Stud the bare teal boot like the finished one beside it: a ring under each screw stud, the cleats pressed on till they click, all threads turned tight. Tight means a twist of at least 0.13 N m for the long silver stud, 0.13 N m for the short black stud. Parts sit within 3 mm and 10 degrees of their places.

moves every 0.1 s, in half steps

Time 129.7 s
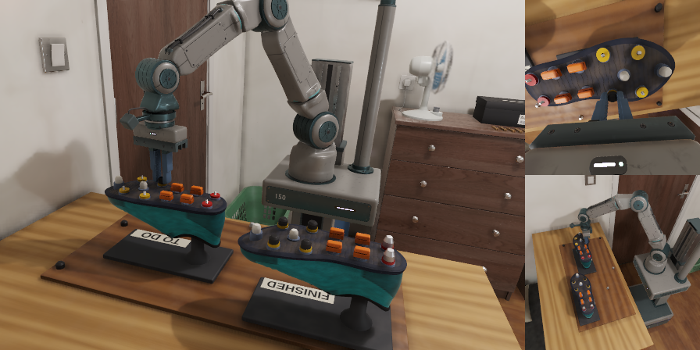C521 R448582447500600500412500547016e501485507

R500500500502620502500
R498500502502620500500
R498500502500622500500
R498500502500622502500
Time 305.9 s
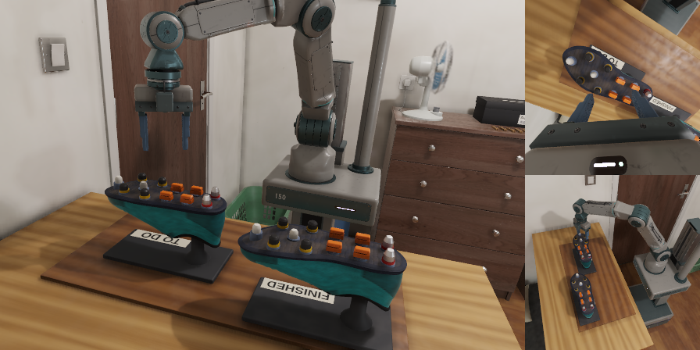C521 R454559441500600500596501528069e526485486

R537442536
R530454529
R516476516
R505492505
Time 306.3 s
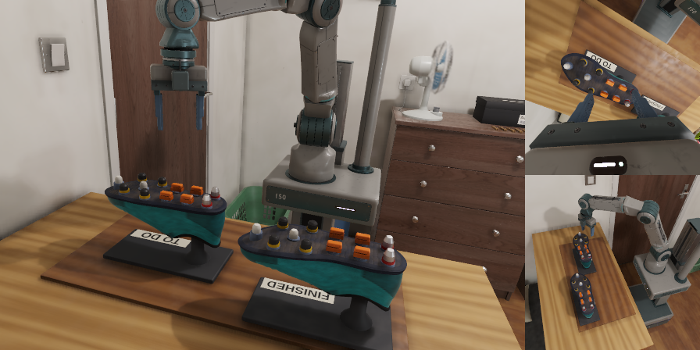C521 R459550446499600500596501528069e531479495

hold
hold
hold
hold
R500502498
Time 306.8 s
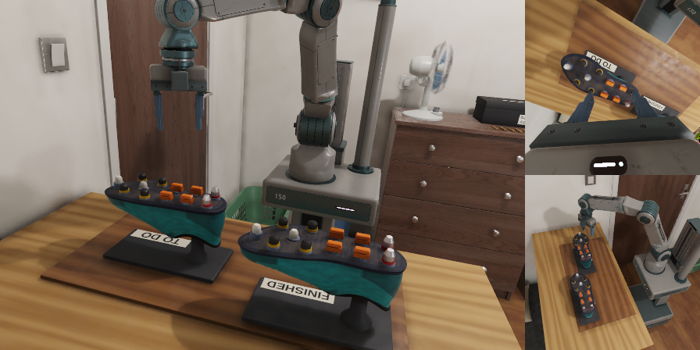C521 R459551446500600500596500528069e531479495

hold
hold
hold
hold
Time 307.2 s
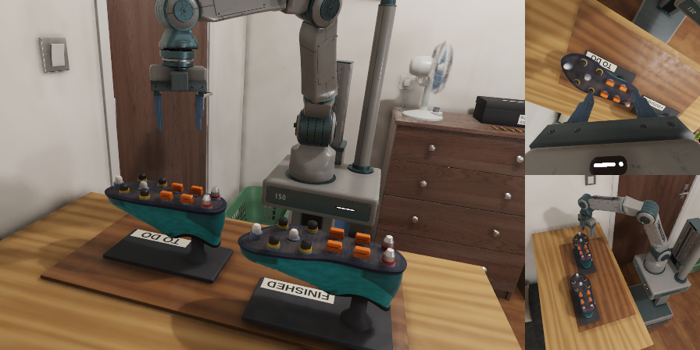C521 R459551445500600500596500528069e531480494

hold
hold
hold
hold
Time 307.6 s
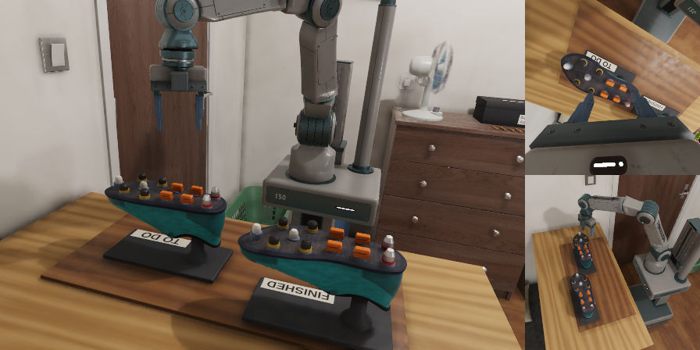C521 R459551445500600500596500528069e531480494

done
